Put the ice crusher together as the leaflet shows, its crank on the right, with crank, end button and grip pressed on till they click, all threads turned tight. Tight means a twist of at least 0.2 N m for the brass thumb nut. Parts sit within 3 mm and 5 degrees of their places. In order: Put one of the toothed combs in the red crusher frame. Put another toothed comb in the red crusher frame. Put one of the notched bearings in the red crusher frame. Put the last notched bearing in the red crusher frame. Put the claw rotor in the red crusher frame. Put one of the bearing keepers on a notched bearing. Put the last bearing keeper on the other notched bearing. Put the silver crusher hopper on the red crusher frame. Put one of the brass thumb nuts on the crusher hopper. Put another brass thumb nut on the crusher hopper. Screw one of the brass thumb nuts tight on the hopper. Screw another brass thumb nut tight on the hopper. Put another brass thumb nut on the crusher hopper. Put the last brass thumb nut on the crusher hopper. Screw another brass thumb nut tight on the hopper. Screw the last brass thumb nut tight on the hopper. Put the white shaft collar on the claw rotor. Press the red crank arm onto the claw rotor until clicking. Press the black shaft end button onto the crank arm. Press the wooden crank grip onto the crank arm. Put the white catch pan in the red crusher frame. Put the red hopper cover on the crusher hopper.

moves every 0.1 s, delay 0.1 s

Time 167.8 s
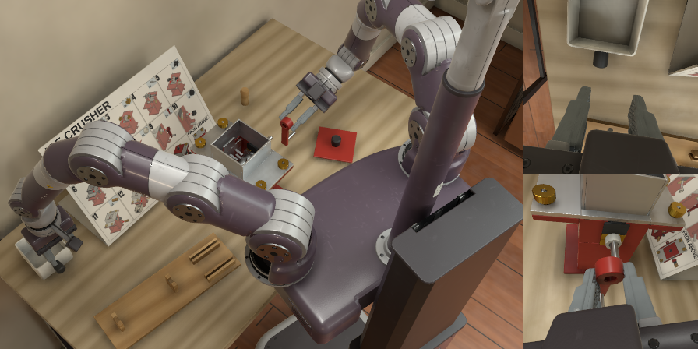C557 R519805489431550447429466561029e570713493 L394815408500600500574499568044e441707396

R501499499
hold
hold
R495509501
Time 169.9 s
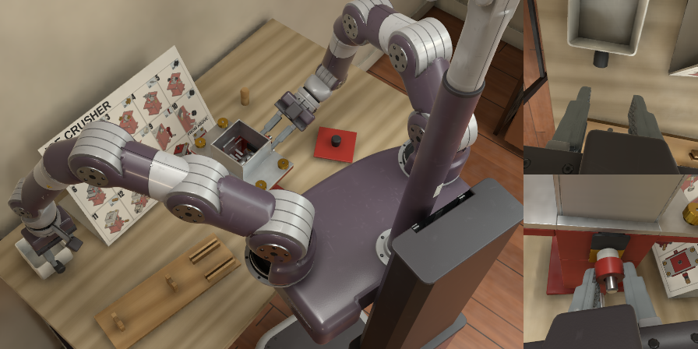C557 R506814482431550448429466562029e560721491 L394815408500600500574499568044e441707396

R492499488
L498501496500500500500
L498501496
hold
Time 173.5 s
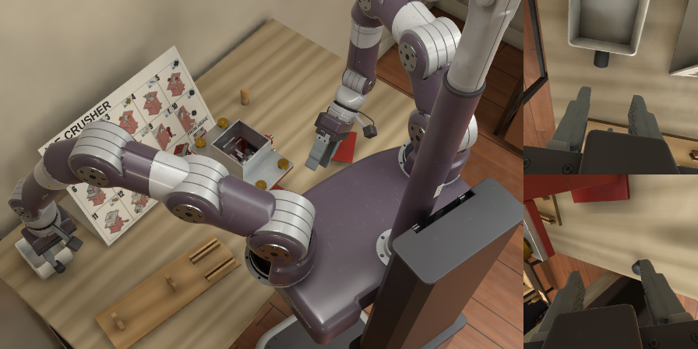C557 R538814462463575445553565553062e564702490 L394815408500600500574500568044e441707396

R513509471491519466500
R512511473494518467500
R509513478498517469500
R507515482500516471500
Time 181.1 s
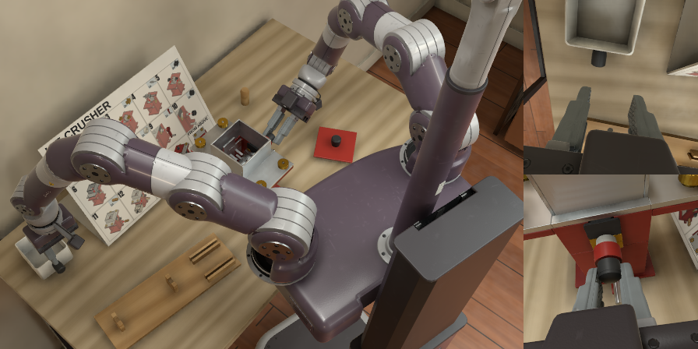C557 R510815485445552435424501565023e557723496 L394814408500600500574500568044e441707396

R504500502
R506500505
hold
R504500503
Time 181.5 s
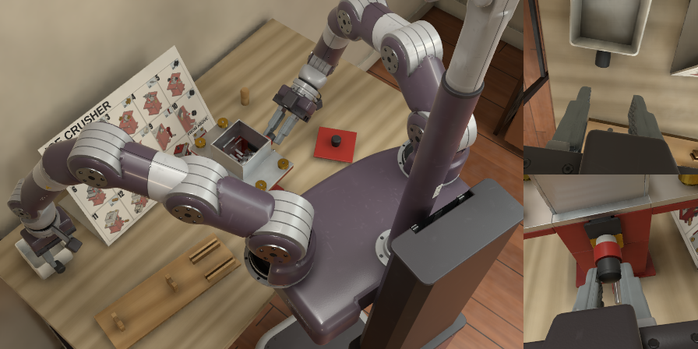C557 R511815485445552434424502565023e558724497 L393815407500600500574500568044e441707396

R503500502
hold
R503500502
R501500500
R499500497500500500513
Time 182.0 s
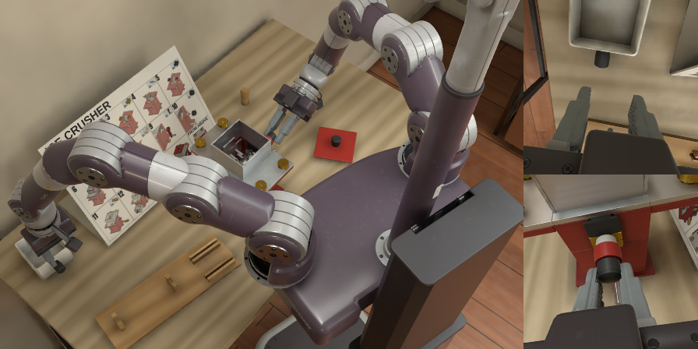C557 R511815485445551434424501565023e558724497 L394815407500600500574500568044e441707396

R499500497
hold
hold
R502498501
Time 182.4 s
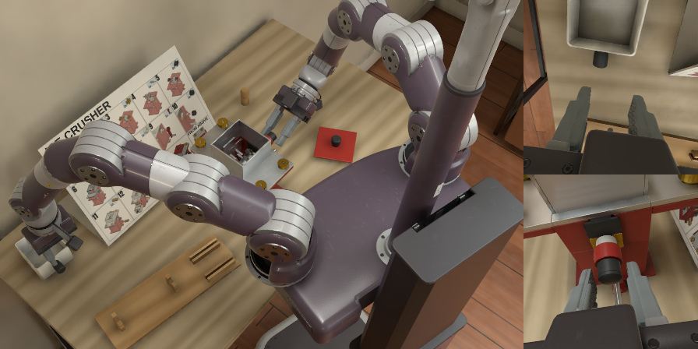C557 R510815485445551434424502565036e558724497 L394815408500600500574500568044e441707396

R508494508
R514490516501501501500
R514489519505504505500
R509489520510507509526
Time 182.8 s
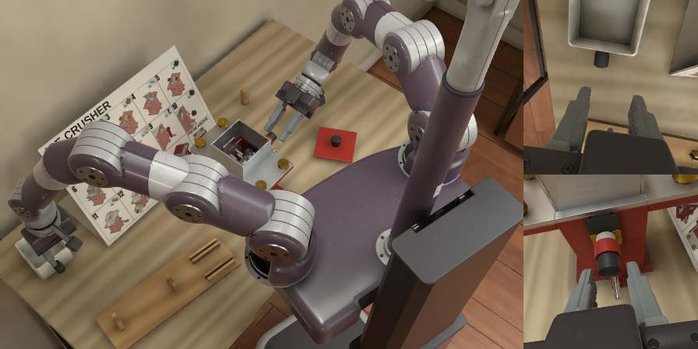C557 R513813488445552435424501565036e560722498 L394815408500600500574500568044e441707396

R503489520515510512500
R499489520519511514500
R497489520521512514500
R497489520523512513500
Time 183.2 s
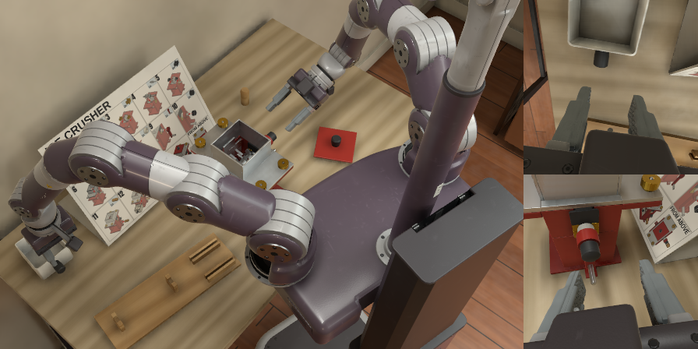C557 R514808497428552455436474572062e568716497 L394815408500600500574500568044e441707396

R496489519526510511500
R495489519528509509500
R494488519530509506500
R494488517531508503500
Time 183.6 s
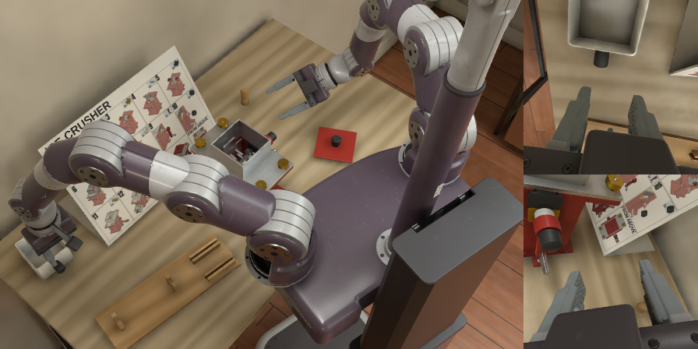C557 R512804506414549487455438564062e571711491 L394815408500600500574500568044e441707396

R493488516533507499500
R491489515534506495500
R490490513534504490500
R489492512533503486500
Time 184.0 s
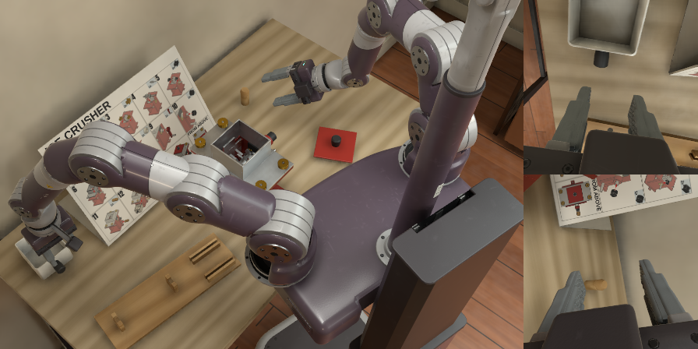C557 R508799514415548520459414531062e569707481 L394815408500600500574500568044e441707396

R489495511531502481500
R489498509528500477500
R488502505523497473500
R485506499517494470500
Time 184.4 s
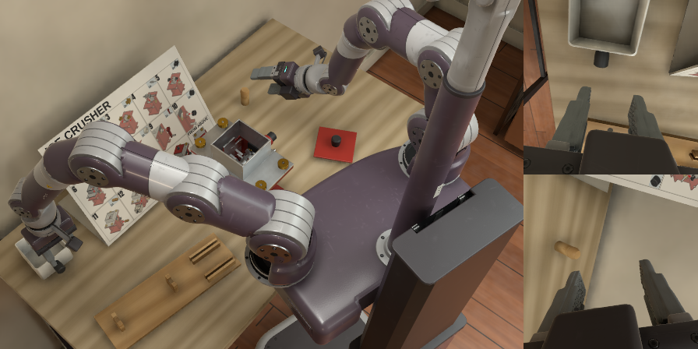C557 R504798518427552544440420496062e563704470 L394815408500600500574500568044e441707396

R475508487508487472500
R468510477499482475500
R475509481495486481500
R486506488494492487500
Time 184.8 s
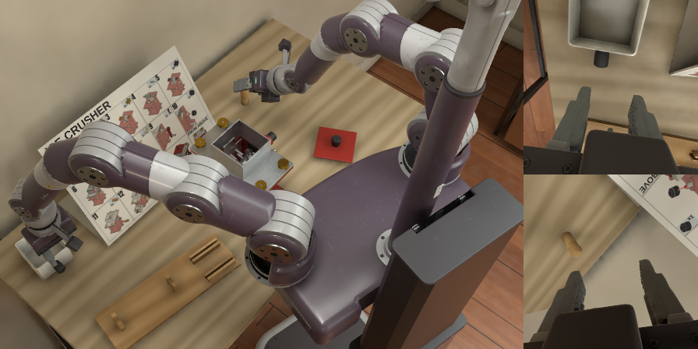C557 R495801516445569547416453472062e554703465 L394815408500600500574500568044e441707396

R491504492494495490500
R491504493494496491500e476490512 Le501501500
R492505493493496490500e467484519 Le501501500
R496508495492497488500
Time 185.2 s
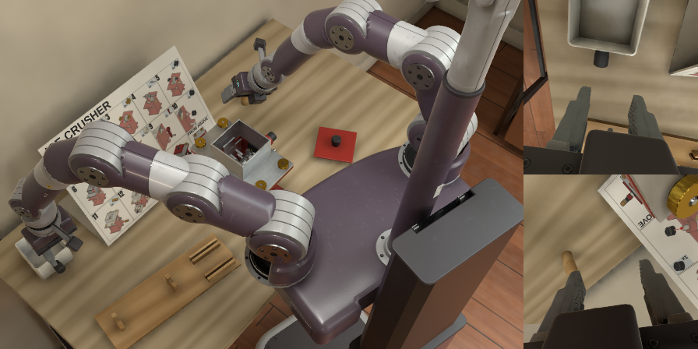C557 R488804511456583534412468465062e546701467 L394815408500600500574500568044e441707396

R499508498492498488500
R504509499491499486500
R512514500488500483500
R522519508491501481500
